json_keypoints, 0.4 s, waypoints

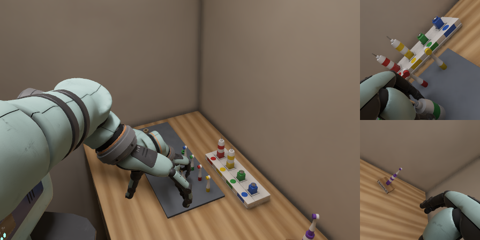R 342 33 1205, 0 0 -100, 100 0 0, 81, tips 13 -10 103, 18 89 104, 3 90 105. L 339 447 851, 0 0 -100, -81 -59 0, 12, tips 13 -23 105, 13 -57 105, 6 -37 62. Base. Camera 423 -310 1586, -10 84 -54, 99 10 -2
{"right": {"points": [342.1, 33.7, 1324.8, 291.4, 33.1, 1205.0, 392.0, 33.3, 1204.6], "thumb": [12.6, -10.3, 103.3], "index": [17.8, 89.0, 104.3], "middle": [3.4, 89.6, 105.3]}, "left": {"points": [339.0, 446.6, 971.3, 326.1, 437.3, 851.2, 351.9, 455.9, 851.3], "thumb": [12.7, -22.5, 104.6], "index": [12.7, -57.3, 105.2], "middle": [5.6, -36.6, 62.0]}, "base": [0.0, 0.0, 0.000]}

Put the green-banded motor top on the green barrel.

{"right": {"points": [342.0, 33.3, 1325.1, 291.5, 33.2, 1205.1, 392.1, 33.3, 1205.0]}, "left": {"points": [339.7, 445.4, 988.0, 331.5, 440.0, 868.0, 347.2, 452.4, 868.0], "thumb": [13.7, -36.5, 100.6], "index": [14.7, -44.3, 101.2], "middle": [5.6, -36.7, 56.8]}, "base": [-0.3, -0.1, 0.000]}
